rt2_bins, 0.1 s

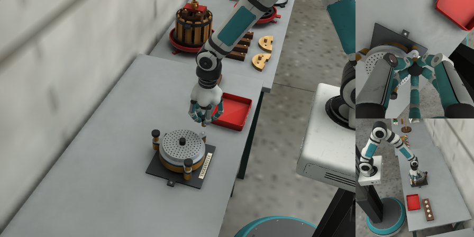R 485 1 151, 0 0 -100, -92 40 0, 24, tips 0 -19 146, 19 -6 146, 13 17 146, -12 16 145, -18 -6 146. Base. Camera 230 870 1010, 27 -67 -69, -92 -39 2

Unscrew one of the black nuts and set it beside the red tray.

0 134 119 132 128 128 91 240 128 129 127 126 129 126 127 126 126 130 126 126 130 128 127 128 128 128
